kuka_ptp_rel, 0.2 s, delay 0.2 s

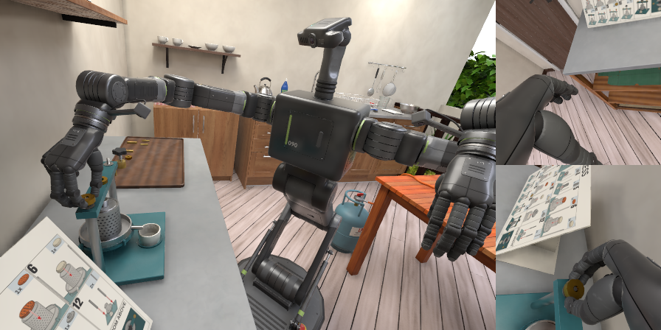R joints 102 30 -92 56 96 -59 3, 682 -196 235, -2 3 -100, 92 40 0, 22, tips 14 26 124, 23 62 125, 6 64 125, -10 43 56, -22 42 51. L joints 97 93 -61 131 89 -85 38, 344 367 294, 0 0 -100, -100 1 0, 96, tips 15 12 123, 21 -106 124, 4 -106 125, -13 -107 122, -28 -104 102. Torso joints 272. Base. Camera 835 276 535, -76 -50 -42, -59 80 13

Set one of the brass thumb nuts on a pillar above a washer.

R: PTP_REL {A1 2.59, A2 -4.15, A3 -5.38, A4 -0.28, A5 -5.65, A6 -6.71, A7 23.32}
R: GRIP(6.5)
L: PTP_REL {A1 -0.12, A2 0.05, A3 -0.12, A4 0.05, A5 -0.11, A6 0.17, A7 0.01}
SET_torso({t1 0.8})
